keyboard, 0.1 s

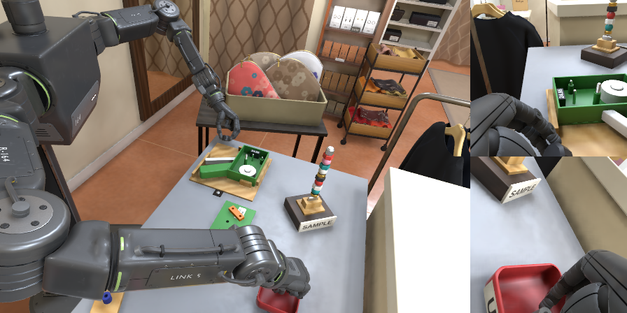R 141 564 289, 0 100 0, 95 0 32, 5, tips 13 26 104, 13 51 105, 5 37 55, -8 35 49, -18 35 45. L 12 546 781, -8 79 -61, -99 -1 12, 18, tips 13 -24 104, 20 -56 105, 6 -54 105, -8 -36 47, -18 -35 43. Base. Camera 585, 5 63 78, 100 -8 0

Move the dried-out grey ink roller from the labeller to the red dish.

R> thumb 0 -2 0 index 0 2 0 middle 0 0 -1 L> x15
